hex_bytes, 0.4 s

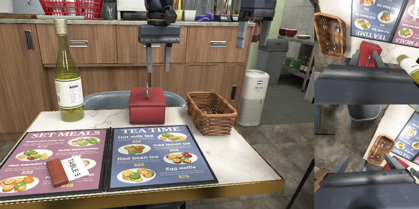R 288 84 707, 0 100 0, -79 0 -61, 110. L 6 157 665, 0 100 0, -97 0 -22, 40. Camera 1163, 1 38 92, 100 -2 0

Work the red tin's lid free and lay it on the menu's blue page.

8008008008008008000003F088A98D8087F69B7A30
